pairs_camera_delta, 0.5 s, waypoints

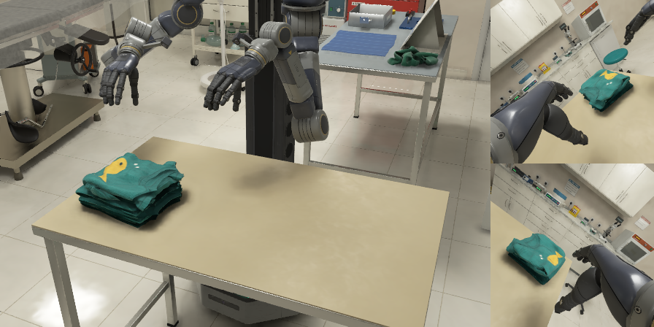R -331 -172 1468, -1 100 9, -25 9 -96, 96, tips 16 -12 123, 21 106 124, 4 106 125, -12 107 122, -28 102 103. L -58 -150 1367, -27 93 24, 63 -1 77, 90, tips 14 6 125, 21 -99 125, 4 -99 125, -13 -100 122, -28 -99 105. Base. Camera 729, -1 -88 -47

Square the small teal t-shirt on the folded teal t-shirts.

done
